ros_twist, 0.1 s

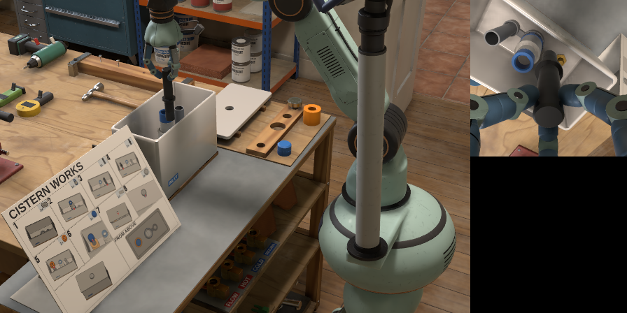R 553 33 347, -1 -2 -100, -8 100 -1, 19, tips 0 -18 146, 15 9 146, -15 8 146. Base. Camera -378 1398 1162, 39 -74 -55, -88 -47 -1

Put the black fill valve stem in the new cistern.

twist: {linear: {x: 0.064, y: 0.101, z: -0.198}, angular: {x: -0.06, y: 0.05, z: -0.09}}
gripper: {position: 0.005}
thumb: {thumb_x: 0.000, thumb_y: 0.000, thumb_z: 0.000}
index: {index_x: 0.000, index_y: 0.000, index_z: 0.000}
middle: {middle_x: 0.000, middle_y: 0.000, middle_z: 0.000}
cmd_vel: {linear: {x: 0.000, y: 0.000}, angular: {z: 0.00}}
